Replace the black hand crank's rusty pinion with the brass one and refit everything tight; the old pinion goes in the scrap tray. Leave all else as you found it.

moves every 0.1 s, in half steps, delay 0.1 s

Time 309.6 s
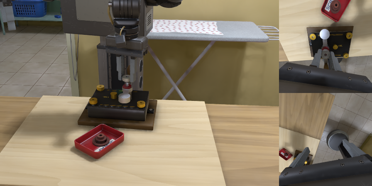C527 R394567497500600499452501587110e357480549 L490597459500600500407500537027e545510479

L501508502
L500508502
L500508500
L500508500
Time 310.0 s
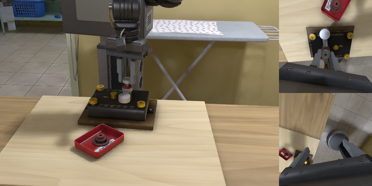C527 R394567497500600499452501587110e357480549 L490599459500600500407500537027e545511479

L500508500
hold
L500502500
hold
hold
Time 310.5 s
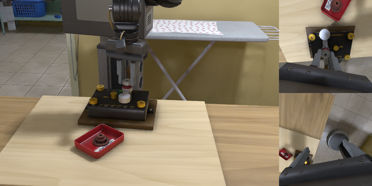C527 R394567497500600499452501587110e357480549 L490600459500600500407500537027e545512478

L500502500500548500500
L500500500500598500500e490484506
L500500500500618500500
L500500500500618500500
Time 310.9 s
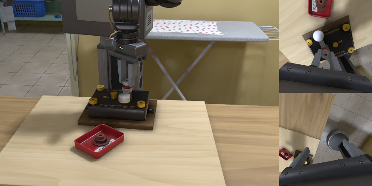C527 R394567497500600499452501587110e357480549 L490600459500600500433500574027e545510479

L500500500500620500500e492484506
L500500500500620500500
L500500500500618500500
L500500500500618500500e494484507
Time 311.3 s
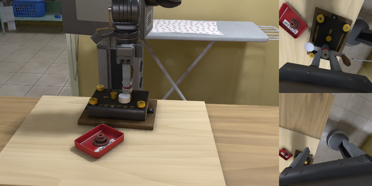C527 R394567497500600499452501587110e357480549 L490600459500600500515500599027e543507480

L500500500500620500500
L500500500500618500500
L500500500500618500500e502500500
L500500500500618502500
